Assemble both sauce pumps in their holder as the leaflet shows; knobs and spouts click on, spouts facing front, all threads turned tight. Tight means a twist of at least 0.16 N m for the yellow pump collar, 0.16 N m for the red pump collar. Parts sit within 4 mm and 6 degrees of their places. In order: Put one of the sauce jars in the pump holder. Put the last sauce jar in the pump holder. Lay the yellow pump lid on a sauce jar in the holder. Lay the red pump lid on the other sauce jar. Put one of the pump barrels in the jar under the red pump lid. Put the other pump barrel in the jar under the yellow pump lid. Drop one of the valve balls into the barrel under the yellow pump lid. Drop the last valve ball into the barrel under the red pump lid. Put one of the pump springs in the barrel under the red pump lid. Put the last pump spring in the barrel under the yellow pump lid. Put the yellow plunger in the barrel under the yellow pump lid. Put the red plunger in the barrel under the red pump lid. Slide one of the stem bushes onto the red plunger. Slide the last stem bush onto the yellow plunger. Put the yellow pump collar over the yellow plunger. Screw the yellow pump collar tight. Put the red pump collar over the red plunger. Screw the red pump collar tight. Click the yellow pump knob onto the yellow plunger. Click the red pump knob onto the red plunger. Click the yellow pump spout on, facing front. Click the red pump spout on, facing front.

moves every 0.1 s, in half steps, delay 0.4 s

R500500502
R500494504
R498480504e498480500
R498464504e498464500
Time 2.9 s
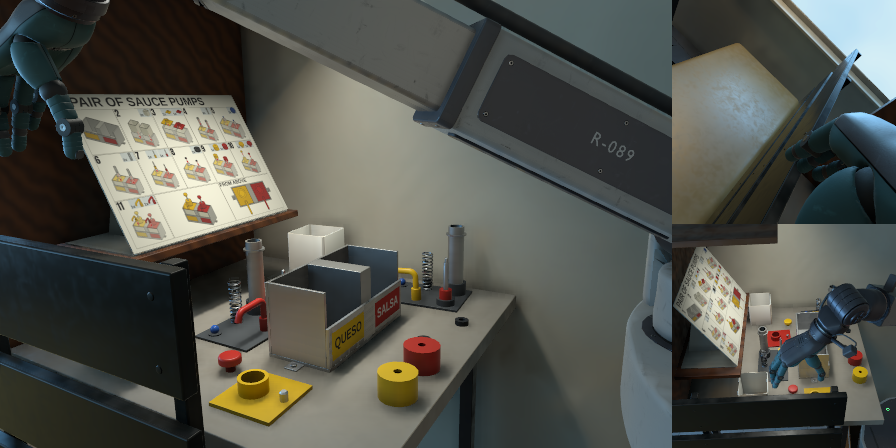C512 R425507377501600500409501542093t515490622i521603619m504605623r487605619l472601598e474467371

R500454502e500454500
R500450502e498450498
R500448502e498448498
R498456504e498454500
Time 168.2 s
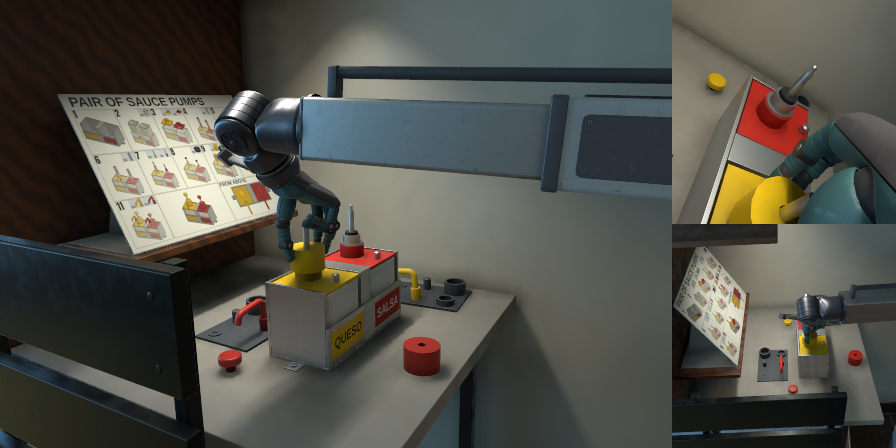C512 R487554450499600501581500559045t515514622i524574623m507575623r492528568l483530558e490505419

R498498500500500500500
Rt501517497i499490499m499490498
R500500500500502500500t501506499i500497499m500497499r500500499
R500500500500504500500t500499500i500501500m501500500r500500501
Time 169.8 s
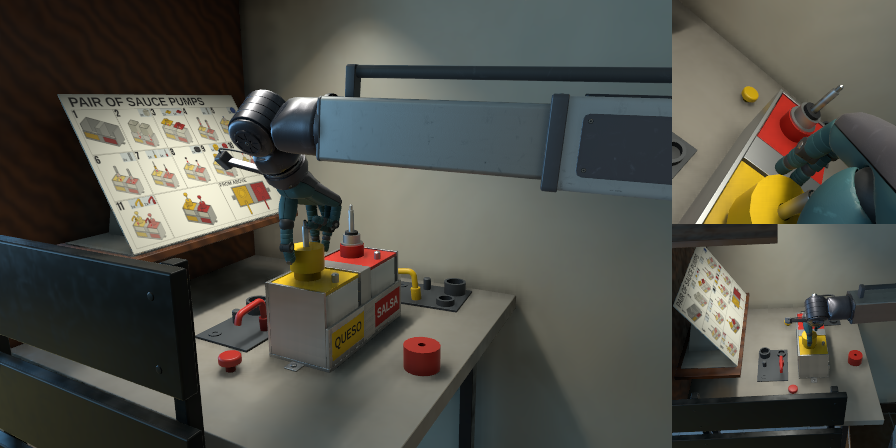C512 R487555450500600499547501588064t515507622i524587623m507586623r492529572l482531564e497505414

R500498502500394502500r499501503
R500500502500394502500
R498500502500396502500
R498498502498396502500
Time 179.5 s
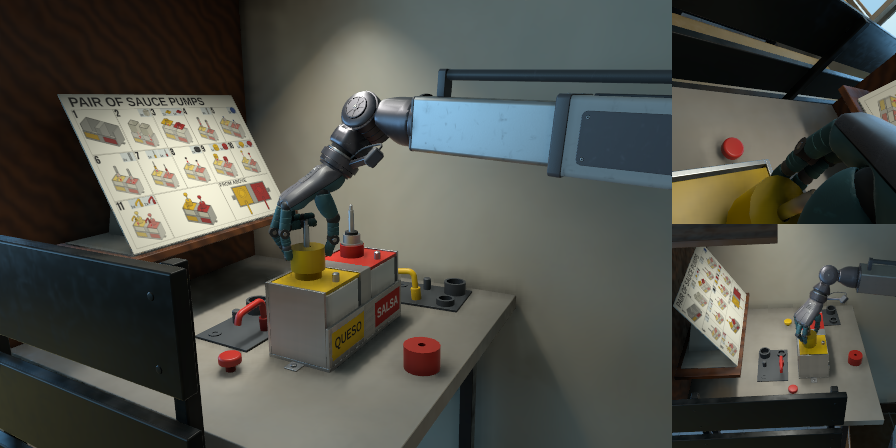C512 R486555449501600499400501498047t515514622i523576623m506575623r492531576l482532568e533506438

R498500502502604500500r500499496l501499496
R498500502502604500500t502522495i498487498r500499496l500500497
R498500502502604500500
R498500502502604500500m499486496r500499496l500500498
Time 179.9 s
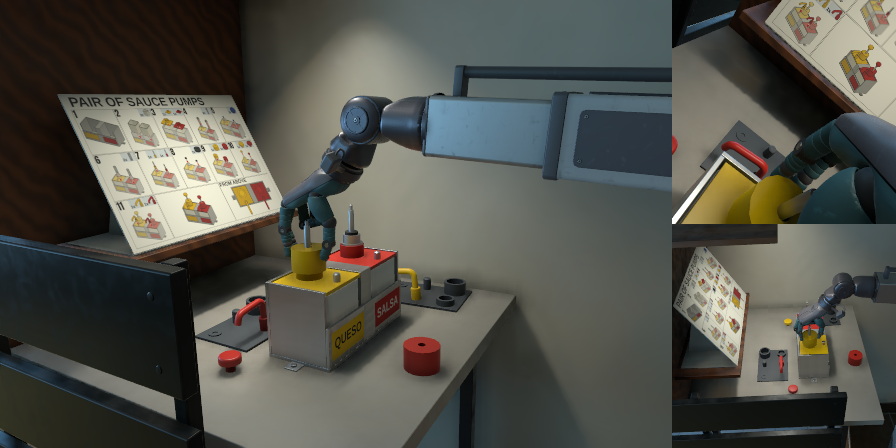C512 R487555450500600498427501569045t515514622i524574623m507574623r492529572l484531562e530506420

R498500502502604500500
R498500500500604500500t503522495r500500496l500501498
R500500500500602498500
R500500500500592498500
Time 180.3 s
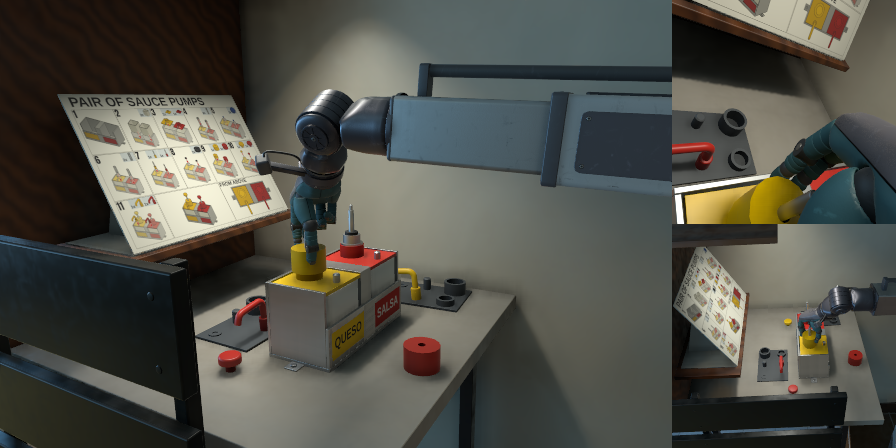C512 R487555450500600499488501599045t514514622i524574623m507574623r492528569l483530559e519506412

R498500500500578498500r500501497
R498500500500556498500
R498500500498536498500
R500500500498518498500
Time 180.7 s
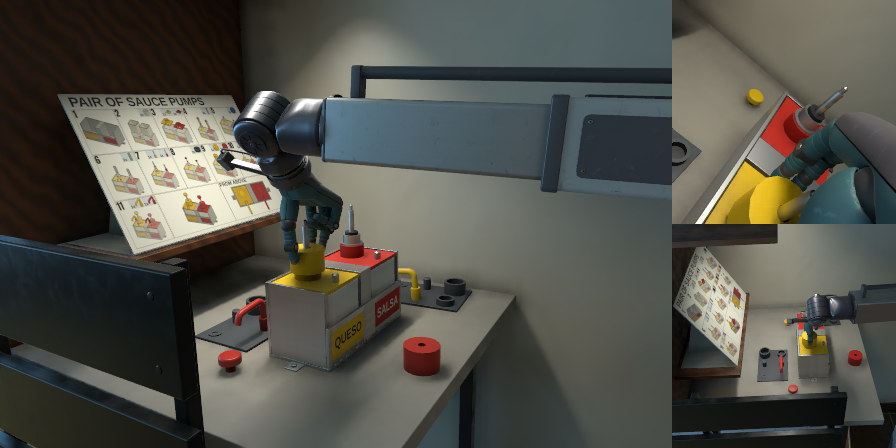C512 R487555450499600500560501580045t515514622i524574623m506574623r492528565l483531556e499506414

hold
hold
R498500500500502500500t501517497i499490499m500489497r500500499
R498500500500504500500t500506499i500497499m500496499
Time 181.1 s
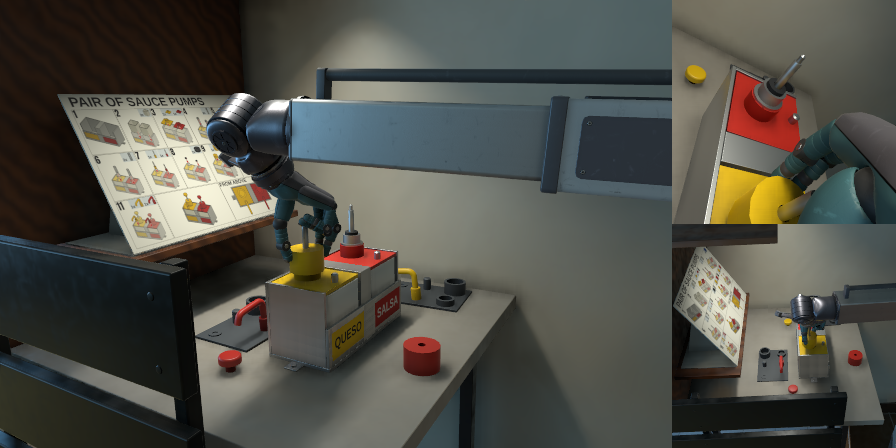C512 R487555450499600500585500553045t515514622i524574623m506574623r492529564l483531556e488506421

Rt500499500i499500500m500501500r499500500
R498500500500496500500i499500500r499500500
R500500500500490500500t501499500i499500500r500500499
R500500502500484500500t500499500i501500500m500500499r501500500
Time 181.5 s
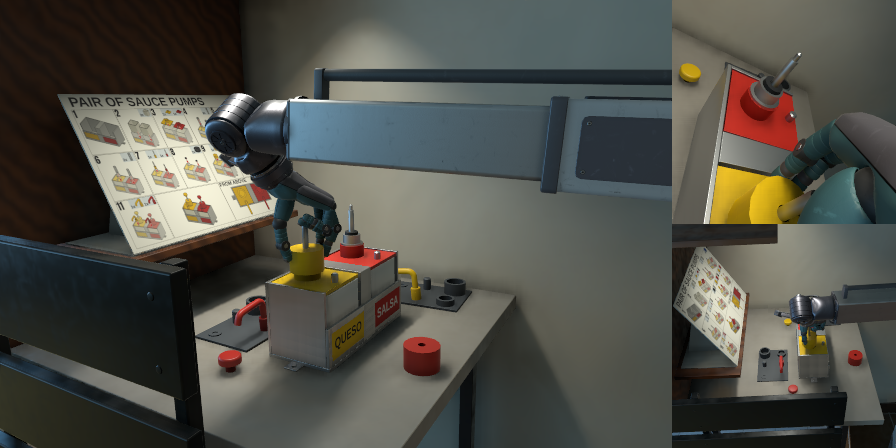C512 R487555450500600500586500551046t515514622i524575623m506575624r492529564l483531556e488506421

R500500502500466500500t500497500i500502500m500503500
R500500500500442500500t499494499i500508499m500509499r500500503l500499504
R500500500500420500500t499492499i500509500m500510500r499499506l500499507
R500500502500402500500t500496500m500506500r499501509l500500506
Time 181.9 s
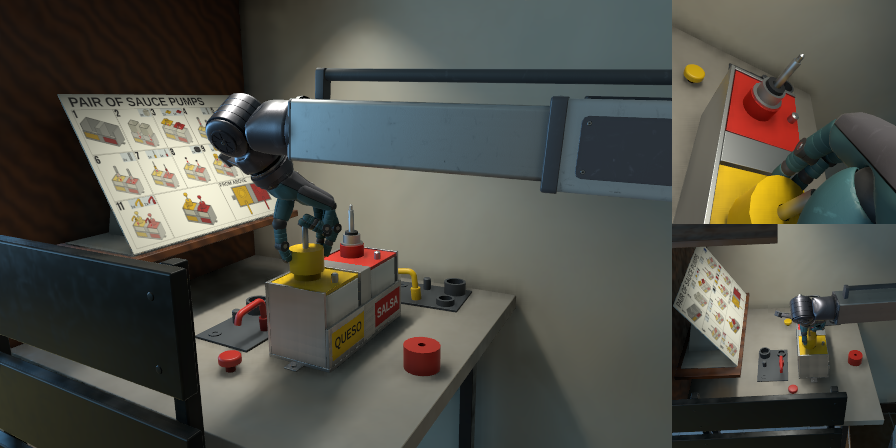C512 R487555450500600500583500555049t515512623i523577623m506577624r492529564l483531556e488506421

R500500502502396500500t500501500l500501508
R502500502502394500500t500504500l500501506
R502500500500394500500t500504500m500499500r500501503l500501503
R500500500500394502500r500501503l500501502
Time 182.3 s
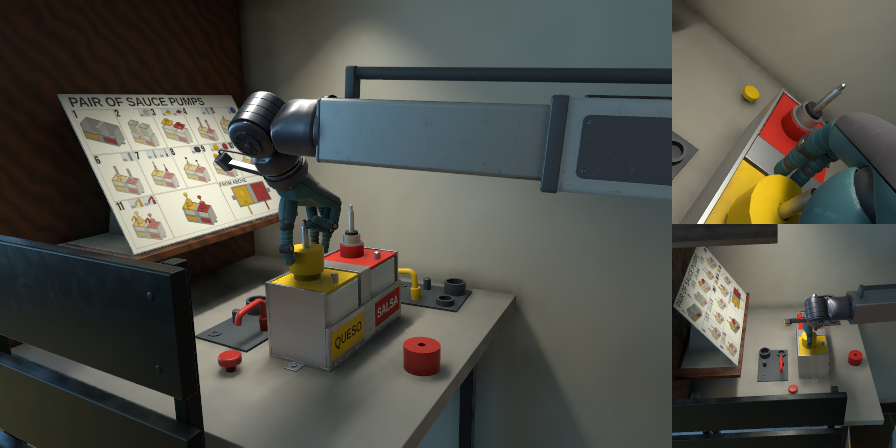C512 R487555450500600499538501592066t515505622i524586623m506586623r492529571l483530562e502506413

R500498500500394502500l500501502
R500498502500394502500l500501504
R498500502500396502500
R498500502500394502500
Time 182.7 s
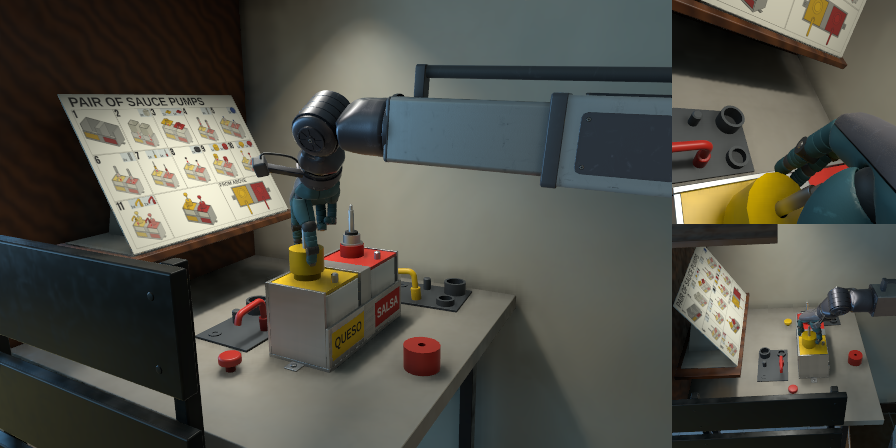C512 R487555450501600499470501595062t515508622i524586623m506586623r492530576l483531567e518506412

R498500502498394500500l500500501
R498498502498396500500
R498498500498404500500
R500500500496416500500
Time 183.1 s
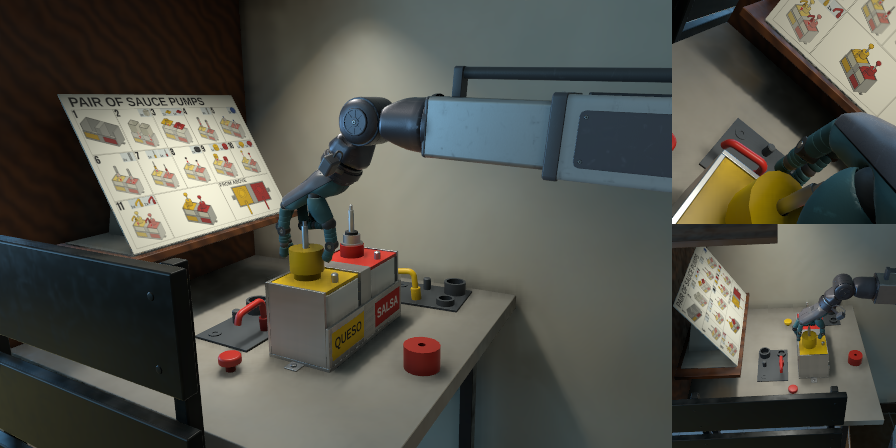C512 R486555449501600501407501536061t515509622i524586623m506586623r492531578l482532570e533506427

R500500502496436500500
R500500502498458500500
R500500502498480500500
hold
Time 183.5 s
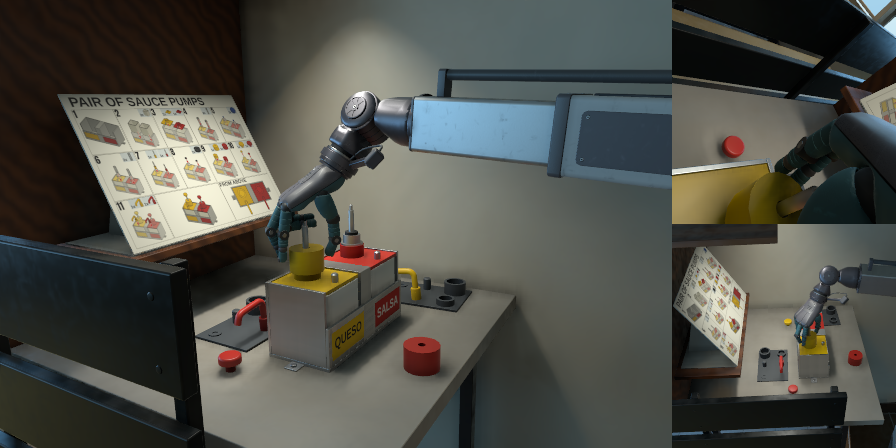C512 R486555449500600501406501465061t515509622i524586623m506586623r492531578l482532570e529506445

hold
hold
Rt500503500i500499500m500496500
R500500500500502500500t500505500i500497500m500495500
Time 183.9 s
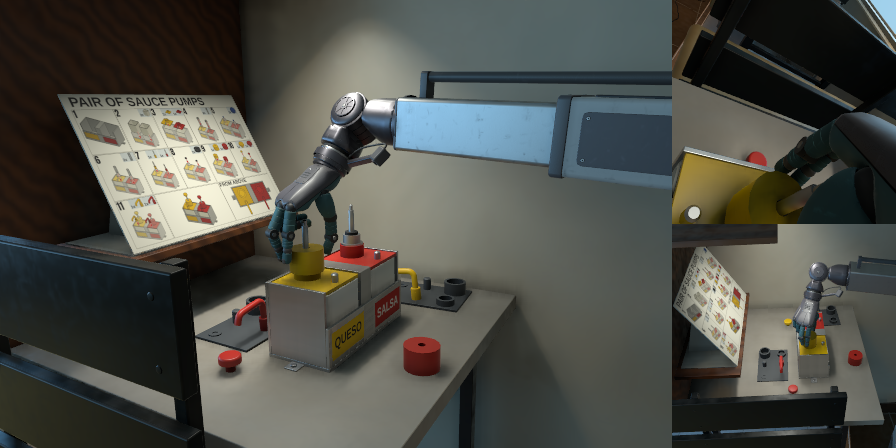C512 R486555449500600500415500448061t515509622i524586623m506586623r492531578l482532570e527506450

Rm500495500
R498500500500502500500i500498500m500494500
R498500500500504500500i500498500m500494500
R500500500500506500500t500498500i500498500m500494500
R500500502500512500500t500497500i500498500m500499500
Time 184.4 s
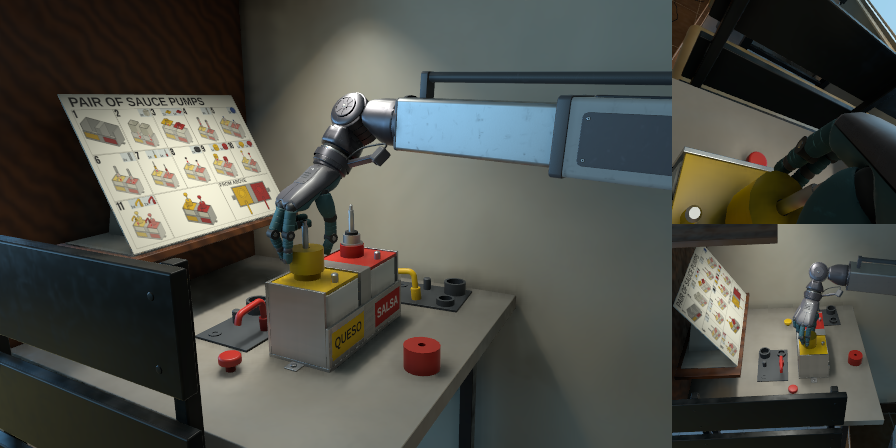C512 R486555449500600500414500449054t515513622i524584623m506581623r492531578l482532570e527506450

R500500502500522500500i500498500m500500499
R500500502500544500500i500498500
R498500500500566500500i500498500
R498500500500584500500
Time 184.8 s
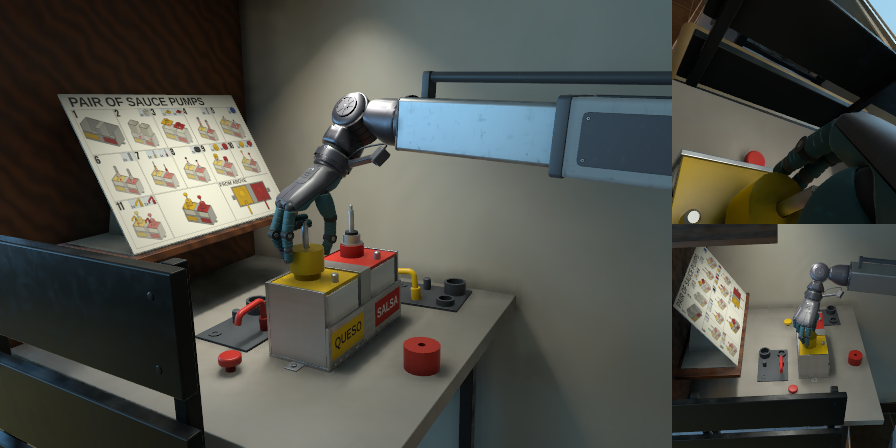C512 R486555449500600500412500452052t515512622i524582623m506577624r492531578l482532570e527506449

R498500502500598500500i500498500
R498500502502602502500
R498498500502604502500i500498500
R498498500502604502500
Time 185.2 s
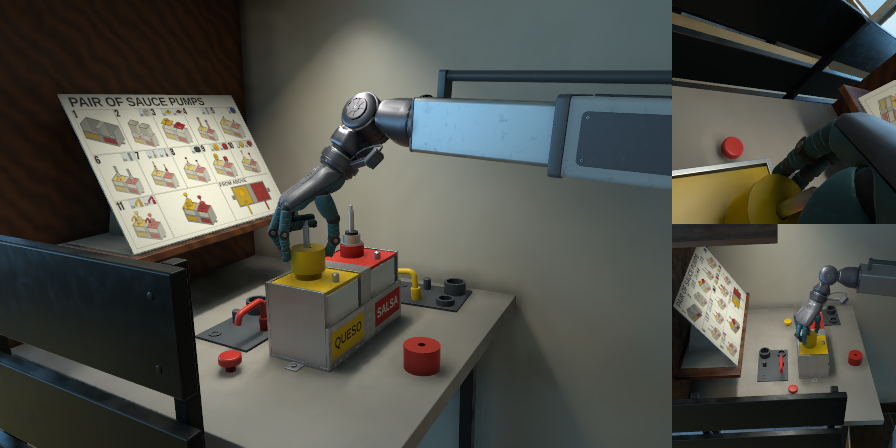C512 R486555449501600499401500489053t515511622i524580623m506578623r492531578l482532570e531506442

R498500502502604500500i500495500
R498500502502602500500i500492500m501500500
R498500502502604500500i500495500
R500500502502606500500t501509499i499495499m500496499r500500499l500500499
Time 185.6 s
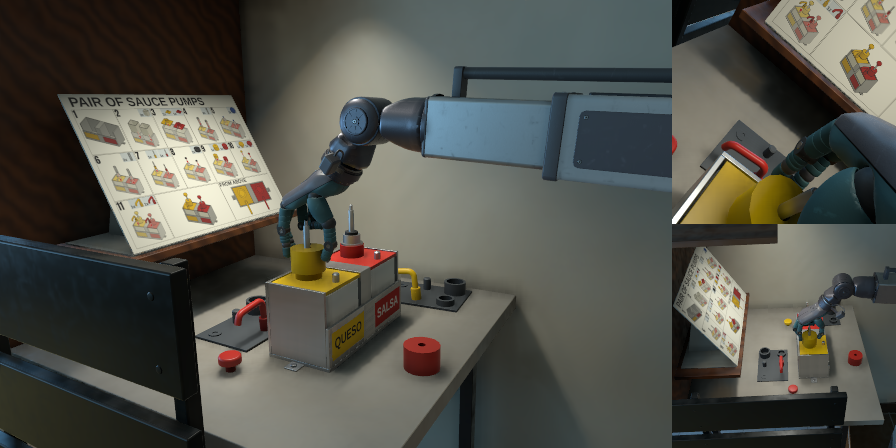C512 R486555450500600499428501569052t515510622i524577623m506578623r492531578l482532570e530506420

R500500504500604498500t501518497i499493498m499492498r500499496l501499497
R500500502500604498500t502523496i498489498m499489498l501499496
R500500502500602498500r500499496l502499496
R500500502500592498500t502521495i498487498m500487497r500499496l502500496
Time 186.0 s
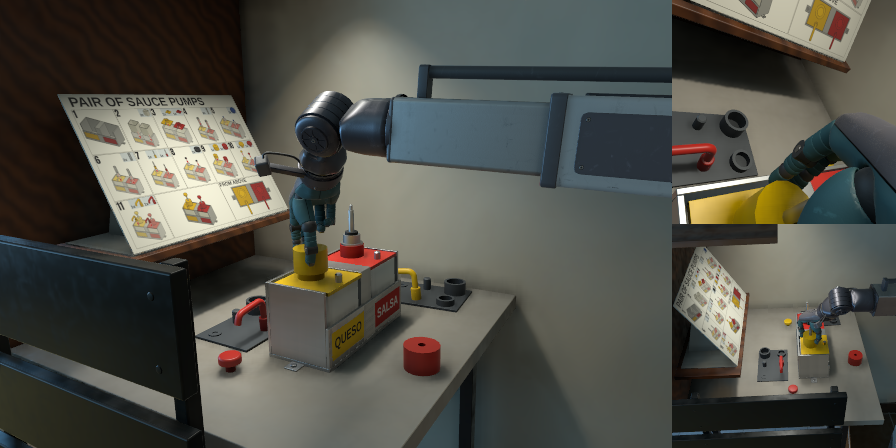C512 R486555450499600499487501599050t515510622i524573623m507578623r492531578l482532570e519506412

R500500500498578498500r500499496l501500496
R500500500498556498500r500499496l501499496
R500500500498536498500r500499496l500499496
R498500498498518498500r500499496l500500497
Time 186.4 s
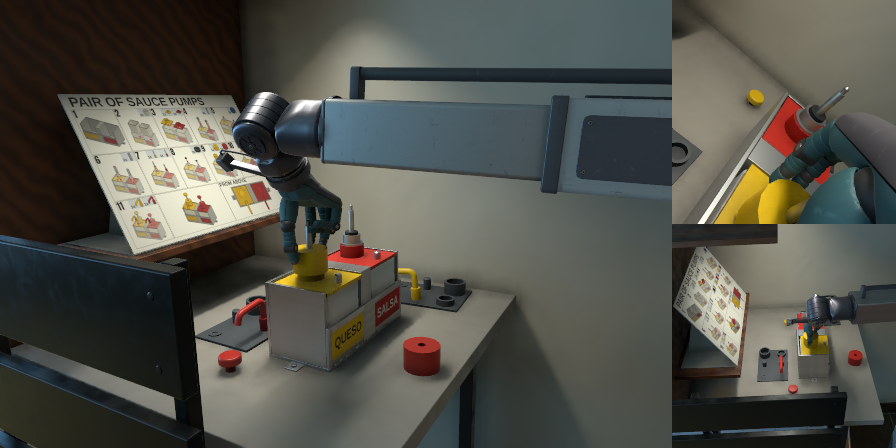C512 R487555450499600501566500575044t515515622i524572623m506577623r492530574l483531565e494506416

Rr500499496l500500498
Rt501520496r500499496l500501498
hold
R500500500500500500500
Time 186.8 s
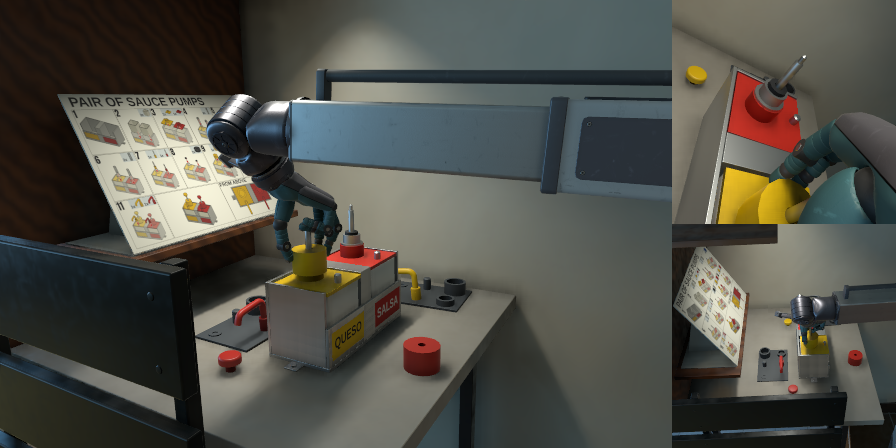C512 R487555450500600500585500553044t515515622i524572623m506577623r492529570l484530560e488506421

Rr500501498
hold
hold
R500500500500500500500r500501498l501500500
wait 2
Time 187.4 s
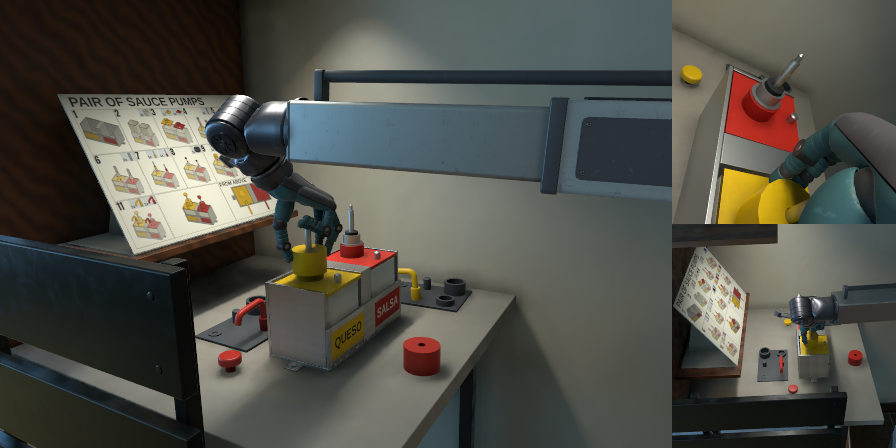C512 R487555450500600501585500552044t515515622i524572623m506577623r492528565l483531557e488506421

hold
Rt501520496m500488497
R498500500498504500500t500510499i499494499m500494499
R498500498t500499500i500501500m500501500r500500501
Rr500500501
R498500498500496500500r500500499
R498500500500490500500t500499500i499500500m500500499r500500499
R498500500500484500500t500498500i499500500m500501500
R500500500500466500500t500495500i500505500m500504500r500500501l500500501
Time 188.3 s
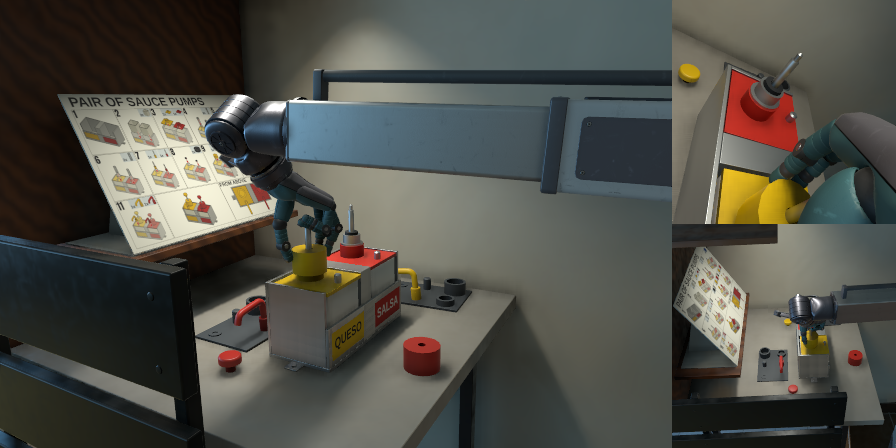C512 R487555450500600500586500551047t514514622i524574623m506579623r493529565l484531557e487506422

R500500500500444500500t500494500i500512500m500508500r499501507l499500506
R500500500500420500500t500497500m500506500r499501505l500499507
R500500502500402500500i500506500m500502500l499501507
R502500502500394500500t500501500r499501503l500500503
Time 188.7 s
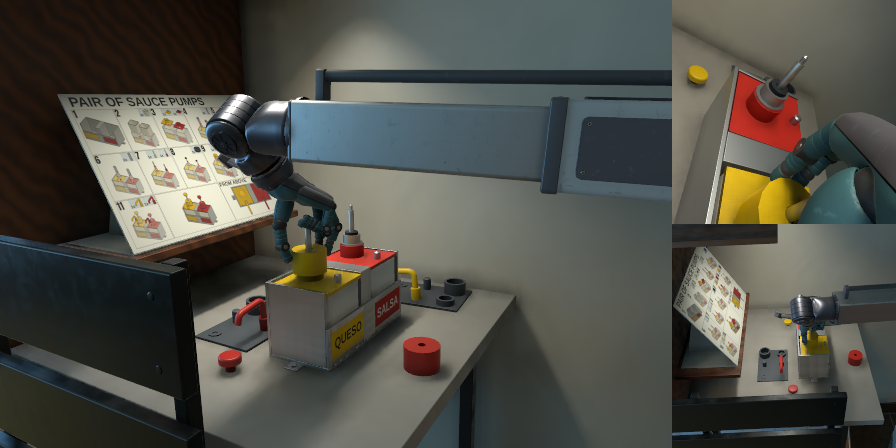C512 R487555450500600500580500560050t515512622i524576623m506580623r493529565l484531557e490506419

R502500500500394500500i500499500r499501503l500500502
R502500500500394502500r500501503l500501502
R502500500500394502500r500501503l500501503
R500500500500394502500t500501500r500501503
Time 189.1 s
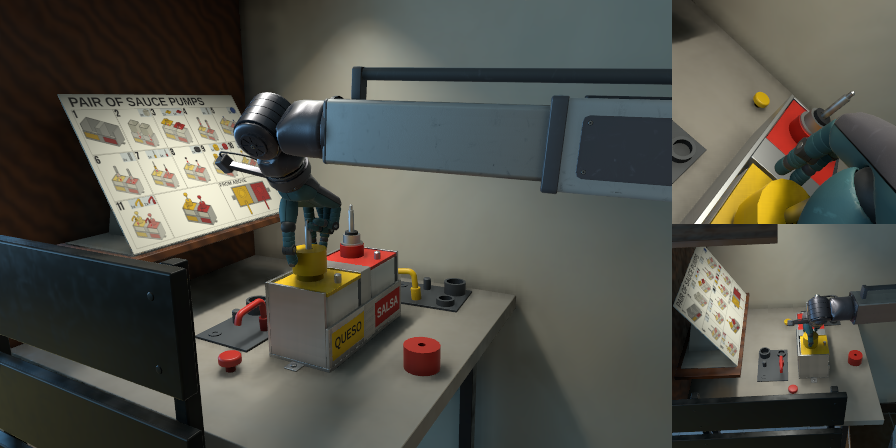C512 R486555450500600499539500592063t515508622i524587623m506586623r492530571l483531563e502506412

R498500502500396502500l500501502
R500500504500396502500r500500502l500501502
R500500502500396502500l500501504
R498500502498394502500l500500503
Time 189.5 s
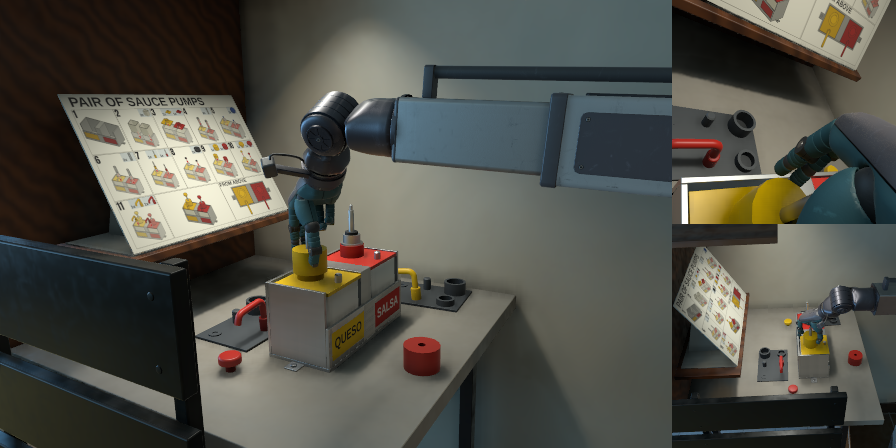C512 R487556449501600499451501587062t515509622i524586623m506586623r492531575l482532566e526506416

R498500502498394500500l500500501
R498500502498404500500l500500501
R498498502498416500500
R498498502498438500500
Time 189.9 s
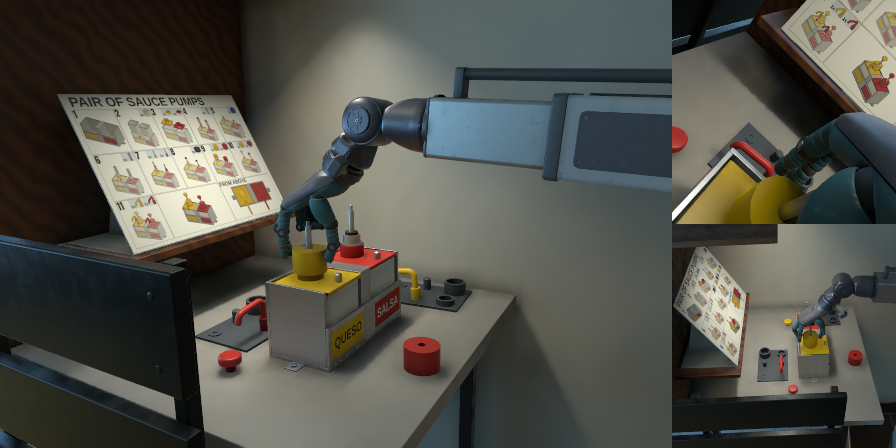C512 R487556449501600501403501526061t515509622i524586623m506586623r491531578l482532570e534506432

R500500500496460500500
R500502500498480498500
R500500502498494498500
hold
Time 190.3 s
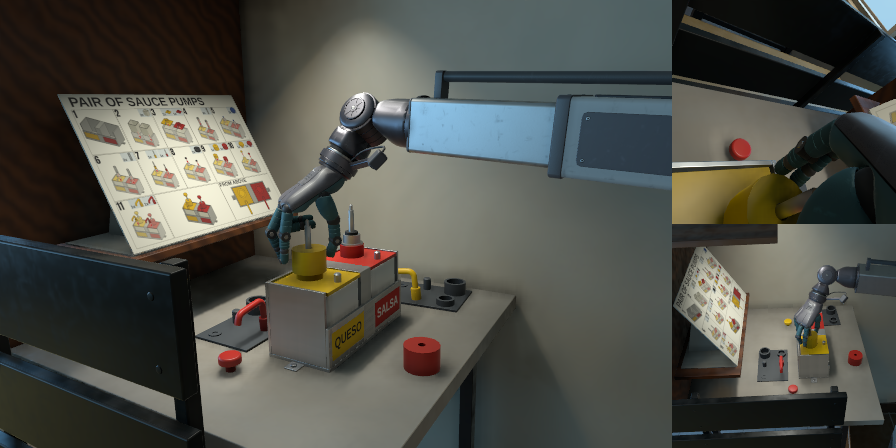C512 R486555449500600501406501465062t515509622i524586623m506586623r491531578l482532570e530506445

R500500502500500500500
hold
Rt500502500m500498500
Rt500505500i500497500m500495500
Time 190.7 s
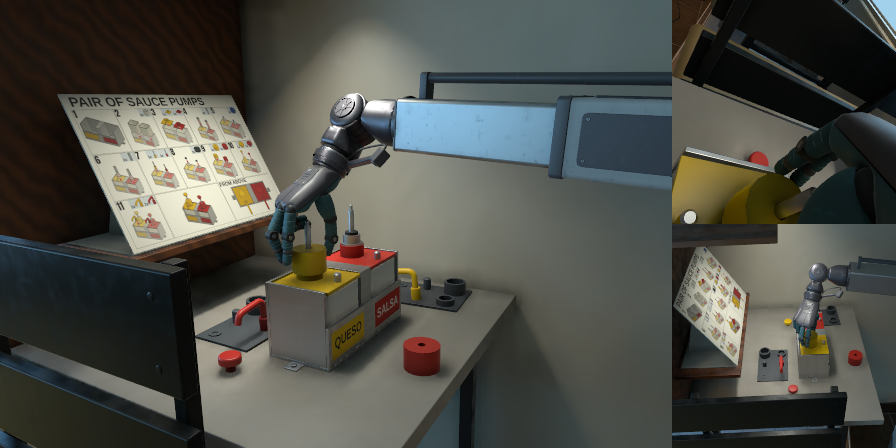C512 R486555449500600500415500448061t515509622i524586623m506586623r491531578l482532570e527506450

R498500500500502500500m500495500
Rt500504500i500497500m500495500
R500500500500502500500t500498500i500497500m500495500
R500500500500504500500m500495500
R500500502500506500500i500498500m500495500
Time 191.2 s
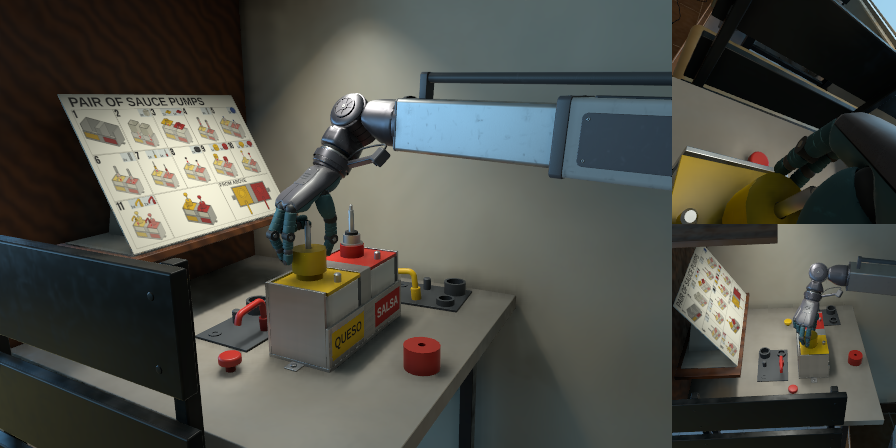C512 R486555449500600500415500448057t515512622i524584623m506582623r491531578l482532570e527506450

R498500502500512500500i500498500m500500499
R498500502500524500500i500498500m500501500
R500500500500544500500
R500500500500564500500i500498500
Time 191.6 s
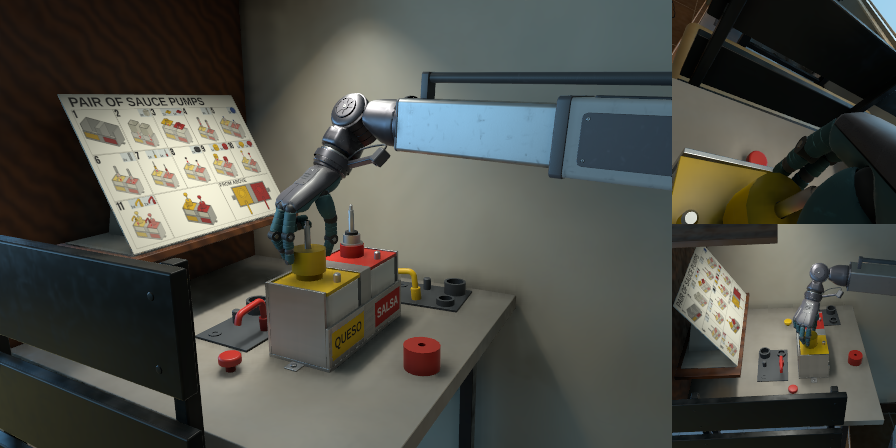C512 R486555449500600500413500451053t515510622i524581623m506577623r491531578l482532570e527506449

R498500500500584502500i500498500
R498500502500598502500
R498500502500602502500i500495500
R498500502502604500500i500493500
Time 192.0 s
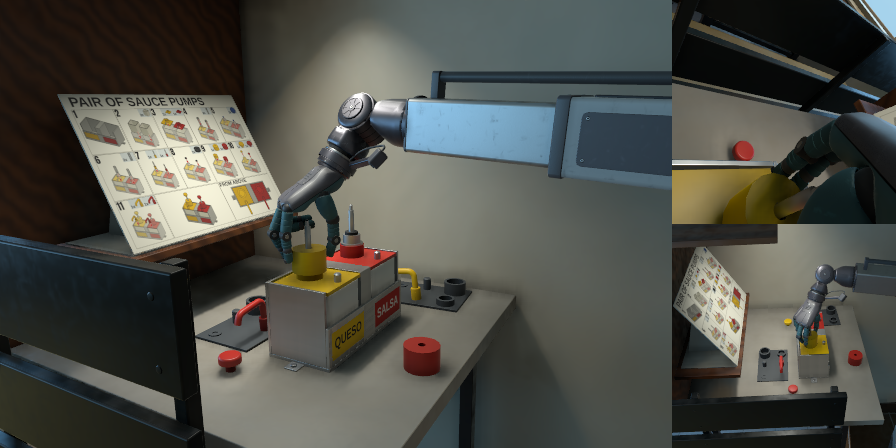C512 R486555449501600500402501480054t515509622i524579623m506578623r491531578l482532570e531506442

R498498502502604500500i500492500
R496498502502604502500t501505499i499496499m500498499
R496498502502602500500t502515499i499493499m500494499r500499497l501500498
R498498502502604500500t503523496i499490498m500490498r500499496l502499496
